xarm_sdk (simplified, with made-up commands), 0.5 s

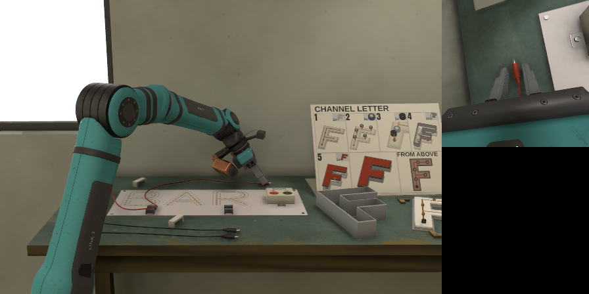R 716 -534 16, -2 -57 -82, -100 3 0, 26. Camera -915 -343 533, 97 -3 -24, -3 -100 0
arm.set_servo_cartesian([715.6, -534.4, 16.1, 179.9, -35.0, -91.6])
arm.set_gripper_position(197)

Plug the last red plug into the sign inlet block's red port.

arm.set_servo_cartesian([715.5, -533.6, 10.7, 179.9, -34.9, -91.0])
arm.set_gripper_position(0)
